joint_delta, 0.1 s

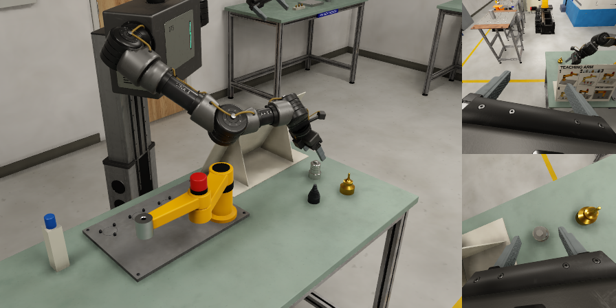R joints 57 2 -66 67 -55 -34 -110, 601 89 990, 31 44 -84, 82 -58 -1, 76. L joints 92 124 -61 136 -48 25 -94, 325 486 1382, 79 -36 -50, -52 -83 -22, 110. Torso joints 925. Base. Camera 854 -1447 1824, -31 82 -48, 94 35 0

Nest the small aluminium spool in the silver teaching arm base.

R498499497495507502494500 B500500500
